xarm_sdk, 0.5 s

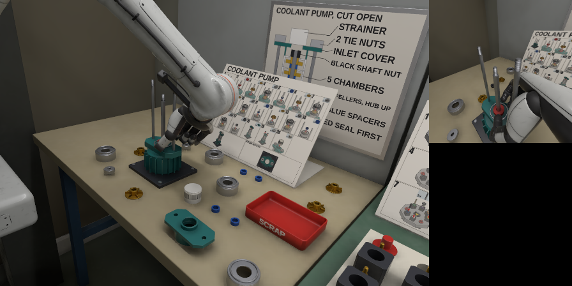R 535 -80 89, -29 51 -81, 87 49 0, 23, tips 23 34 155, 24 95 156, 9 62 105, -14 57 93, -31 55 84. Base. Camera 46 -711 457, 68 61 -41, 69 -72 7
arm.set_servo_cartesian([535.1, -80.0, 89.0, 179.8, -36.1, 119.6])
arm.set_gripper_position(143)
arm.move_thumb(23.5, 34.3, 154.7)
arm.move_index(24.1, 95.3, 156.4)
arm.move_middle(8.9, 61.8, 104.9)
arm.move_ring(-13.9, 57.3, 93.4)
arm.move_little(-30.5, 55.4, 84.5)
base.move(0.0, 0.0, 0.0)

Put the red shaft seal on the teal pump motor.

arm.set_servo_cartesian([535.1, -79.7, 158.3, 179.8, -36.0, 119.6])
arm.set_gripper_position(133)
arm.move_thumb(23.2, 35.5, 154.7)
arm.move_index(24.1, 95.2, 156.3)
arm.move_middle(8.8, 61.9, 104.5)
arm.move_ring(-13.9, 57.1, 92.9)
arm.move_little(-30.2, 55.4, 84.5)
base.move(0.0, 0.1, 0.0)
